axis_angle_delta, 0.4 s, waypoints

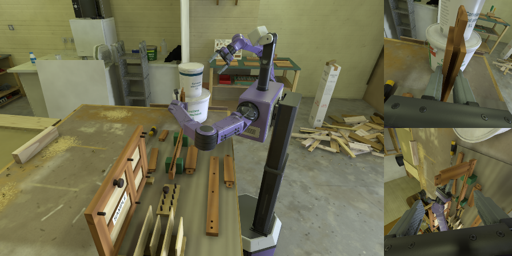R 376 -58 468, 46 59 -66, -45 -49 -75, 94. L 491 156 262, 38 -86 -35, -92 -40 0, 24. Base. Camera -209 1252 866, 43 -75 -51, -87 -50 0

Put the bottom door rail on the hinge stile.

right position: 0.0 0.0 0.0
left position: -0.1 0.0 -1.2; rotation: -0.88 -0.48 -0.04 0.2; gripper: 0.0
base: 0.0 0.0 0.0
